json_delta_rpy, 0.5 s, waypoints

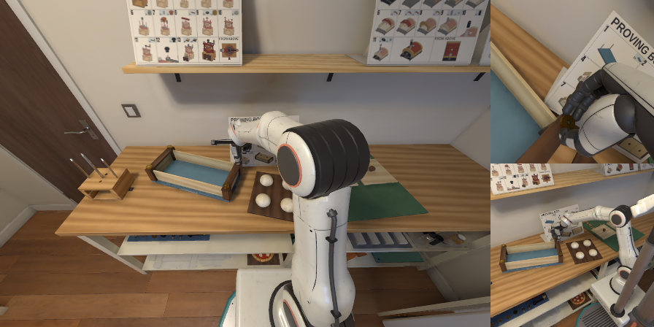R 682 198 1010, -1 -1 -100, 100 4 -1, 23, tips 21 44 177, 34 89 178, 9 88 178, -14 57 94, -30 56 84. Base. Head 0 44. Camera 24 157 1615, 72 0 -70, 0 -100 0

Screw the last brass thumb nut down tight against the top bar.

{"arm": {"position": {"x": -0.2, "y": -0.1, "z": -0.3}, "rotation": {"roll": 0.6, "pitch": -0.3, "yaw": 0.7}, "grip": 0.03, "thumb": {"thumb_x": 1.2, "thumb_y": 16.3, "thumb_z": -5.0}, "index": {"index_x": -0.9, "index_y": -8.4, "index_z": -1.9}, "middle": {"middle_x": -1.0, "middle_y": -8.5, "middle_z": -2.7}, "ring": {"ring_x": 0.0, "ring_y": 0.5, "ring_z": -4.0}, "little": {"little_x": 0.5, "little_y": 0.0, "little_z": -3.5}}}
